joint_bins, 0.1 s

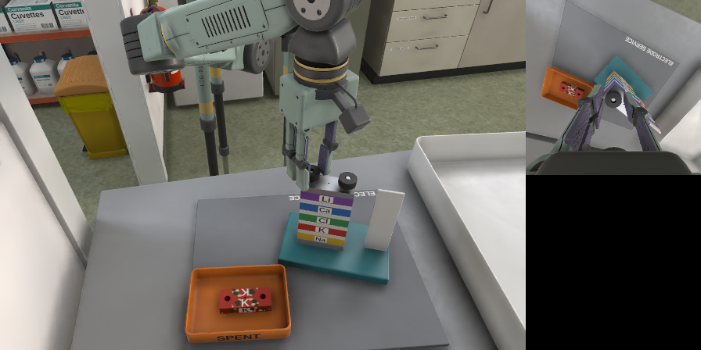R joints 29 111 -70 79 -71 112 28, 737 126 189, 0 0 -100, -49 87 0, 34. Torso joints 588. Base. Camera 1163 66 559, -74 -2 -67, -1 100 -2

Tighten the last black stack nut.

129 132 125 128 132 125 85 72 127 128 128 128
